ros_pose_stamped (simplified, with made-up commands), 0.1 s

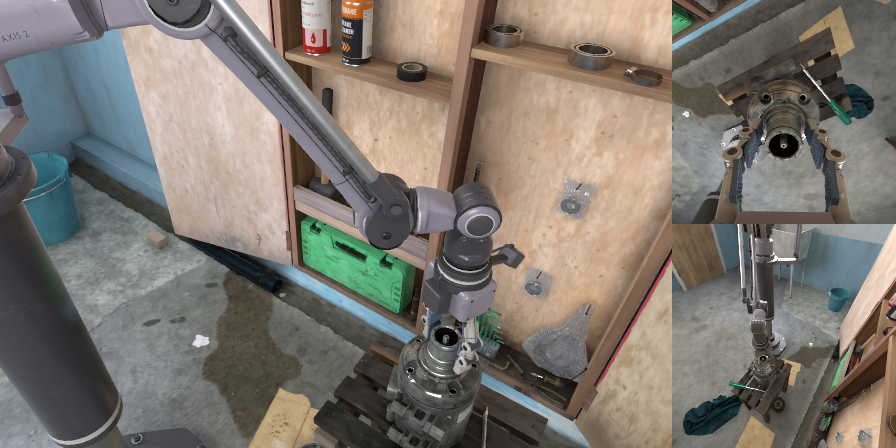R 575 -93 633, 1 0 -100, 36 -93 0, 56. Camera 364 -499 1197, 10 77 -63, 99 -14 0
pose: {position: {x: 0.5751, y: -0.0931, z: 0.6328}, orientation: {x: -0.984, y: -0.181, z: -0.006, w: 0.001}}
gripper: {position: 0.0559}

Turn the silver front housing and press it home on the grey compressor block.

pose: {position: {x: 0.5752, y: -0.0931, z: 0.6498}, orientation: {x: -0.983, y: -0.181, z: -0.007, w: 0.002}}
gripper: {position: 0.0959}
